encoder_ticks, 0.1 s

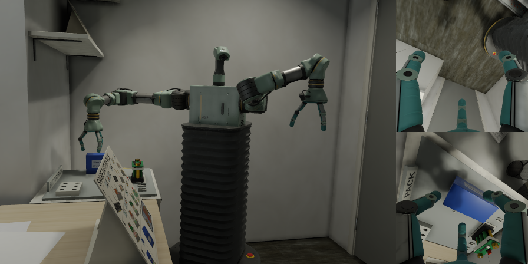R joints 74 90 -78 100 -123 104 33, 353 -565 141, 0 1 -100, -56 83 1, 89, tips 0 -53 147, 46 26 147, -45 26 146. L joints 98 1 66 107 18 143 101, 330 500 334, 0 0 -100, 0 -100 0, 142, tips 0 82 147, 71 -41 147, -71 -41 147. Torso joints 328. Base. Camera 1740 537 470, -93 -35 -13, -36 93 3
2892,3071,1157,3180,650,3226,2428,89,0,-53,147,46,26,147,-45,26,146,3167,2063,2795,3262,2256,3672,3200,142,0,82,147,71,-41,147,-71,-41,147,328,0,0,2048

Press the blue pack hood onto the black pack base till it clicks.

2880,3068,1147,3177,660,3197,2441,89,0,-53,147,46,27,147,-45,26,146,3167,2063,2795,3263,2256,3672,3200,142,0,82,147,71,-41,147,-71,-41,147,328,0,0,2048
